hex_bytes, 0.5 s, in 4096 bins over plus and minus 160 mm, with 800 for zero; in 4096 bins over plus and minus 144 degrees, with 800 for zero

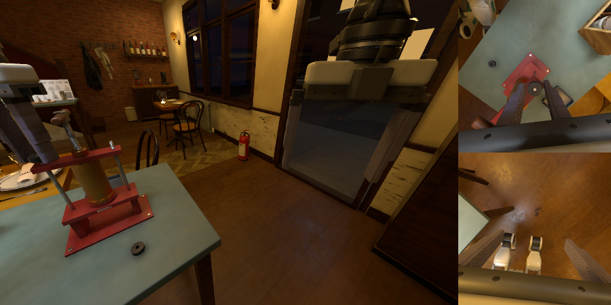R 178 152 235, 0 100 0, 96 0 -29, 128. L -397 153 279, 0 100 0, -100 0 6, 39. Base. Head 17 27. Camera 395, 0 46 89, 100 0 0

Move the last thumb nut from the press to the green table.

800800800800800800000800800800801800913FFF800800800800800
